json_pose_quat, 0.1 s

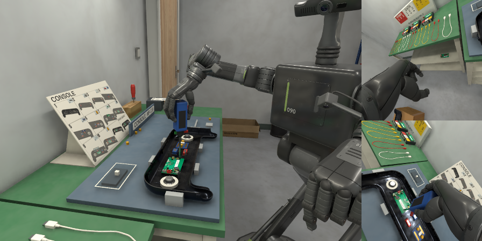R 462 -176 200, -2 0 -100, 100 -7 -2, 36, tips 14 20 124, 21 71 126, 4 72 125, -12 72 121, -28 68 109. L 423 311 167, -1 0 -100, -100 0 1, 24, tips 15 -20 125, 15 -74 126, 6 -44 74, -10 -40 66, -21 -39 59. Base. Camera 755 470 428, -39 -86 -32, -91 41 1
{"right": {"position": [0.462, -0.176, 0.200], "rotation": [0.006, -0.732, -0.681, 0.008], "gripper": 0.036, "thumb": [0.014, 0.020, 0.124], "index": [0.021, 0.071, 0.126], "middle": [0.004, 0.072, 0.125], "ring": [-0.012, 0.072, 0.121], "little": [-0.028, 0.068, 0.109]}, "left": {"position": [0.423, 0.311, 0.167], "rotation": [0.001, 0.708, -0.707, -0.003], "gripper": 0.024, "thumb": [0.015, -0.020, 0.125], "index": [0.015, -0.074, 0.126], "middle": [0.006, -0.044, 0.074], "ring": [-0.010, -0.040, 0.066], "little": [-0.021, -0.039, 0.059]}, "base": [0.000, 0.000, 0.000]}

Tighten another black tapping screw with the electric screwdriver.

{"right": {"position": [0.462, -0.176, 0.198], "rotation": [0.006, -0.732, -0.681, 0.009], "gripper": 0.021, "thumb": [0.015, 0.061, 0.108], "index": [0.020, 0.048, 0.119], "middle": [0.003, 0.061, 0.121], "ring": [-0.012, 0.063, 0.118], "little": [-0.027, 0.068, 0.109]}, "left": {"gripper": 0.025, "thumb": [0.015, -0.019, 0.125], "middle": [0.006, -0.044, 0.075], "ring": [-0.010, -0.040, 0.065]}}
